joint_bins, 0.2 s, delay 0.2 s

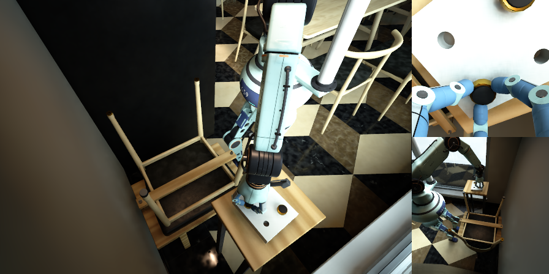R joints -45 50 91 -7 34 16, 373 395 44, 0 1 -100, 83 56 1, 26, tips 0 -18 146, 20 11 146, -19 11 146. Torso joints 300. Base. Camera 619 564 740, -29 -53 -79, -86 51 -2

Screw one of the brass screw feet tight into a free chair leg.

128 126 129 128 129 128 20 128 128 128 128 128 128 128 128 128 128 128 128 128
